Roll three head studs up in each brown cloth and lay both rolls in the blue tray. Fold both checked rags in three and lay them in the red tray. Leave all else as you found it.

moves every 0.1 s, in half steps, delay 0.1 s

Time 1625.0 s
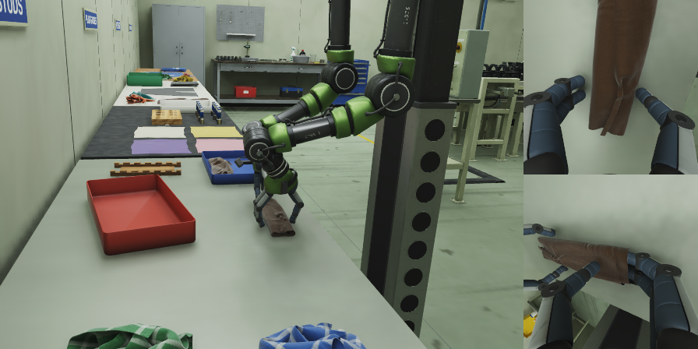C517 R504618580511586451481550584029t500476645i512523646m488522647e563531642 L512620542496598517598500522072t500545645i512456646m488456647e577531532

R497500528
R498500527
R499500527
R500498525
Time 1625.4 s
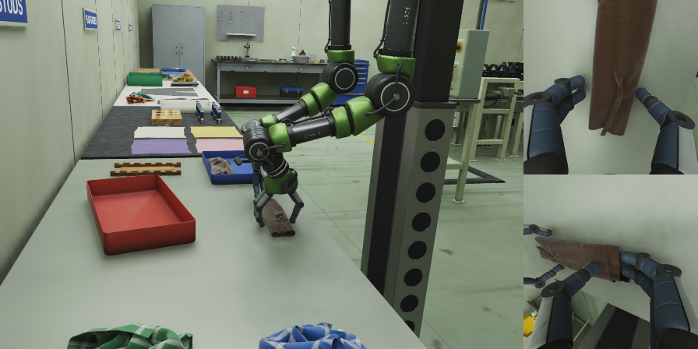C517 R503618585511586451481550584029t500476645i512523646m488523647e564531642 L512620542496598517598500522072t500545645i512456646m488456647e577531532

R503498522
R504498518
R510500514
R513500511
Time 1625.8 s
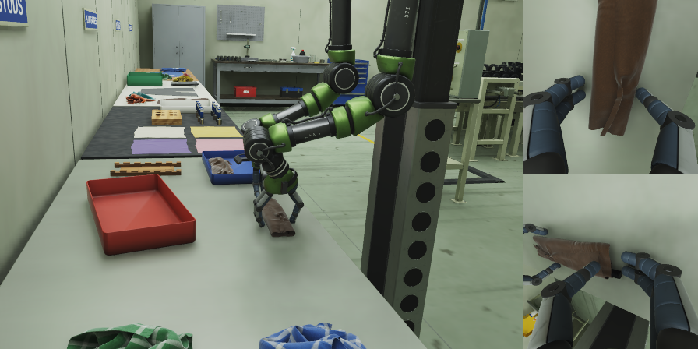C517 R503618588511586451481550584029t500476645i512523646m488523647e565531641 L512620542496598517598500522072t500545645i512456646m488456647e577531532

R515500507
R513498504
R510498501
hold
